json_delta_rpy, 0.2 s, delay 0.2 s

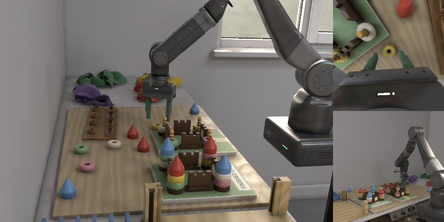R 564 -142 881, 0 0 -100, 87 -50 -1, 62. Base. Camera 796 1190 1339, -18 -93 -31, -98 18 4

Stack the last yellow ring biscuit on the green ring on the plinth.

{"arm": {"position": {"x": -0.2, "y": 0.2, "z": -1.0}}}
